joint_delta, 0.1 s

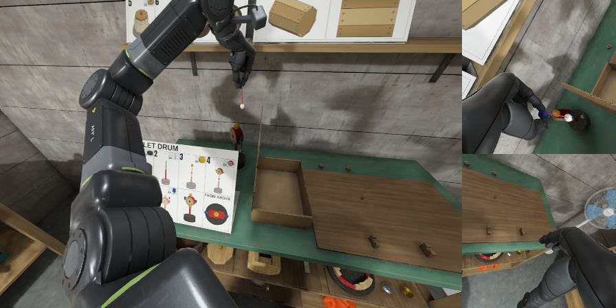R joints 85 54 -61 128 66 -98 66, 419 -197 277, 0 0 -100, 100 0 0, 96, tips 15 -12 123, 21 106 124, 4 106 125, -13 107 122, -28 104 102. L joints 137 71 -96 97 82 -95 27, 437 440 451, 3 15 -99, -99 -14 -5, 3, tips 16 -33 124, 17 -57 126, 7 -45 63, -10 -43 56, -22 -42 51. Torso joints 316. Base. Head 48 38. Camera 61 64 598, 51 59 -63, 74 -67 -2

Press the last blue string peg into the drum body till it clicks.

Rt500500500 L449568501490536572393497t502487496i502512495m500500500r500501500l500500500 B500500500 E500500
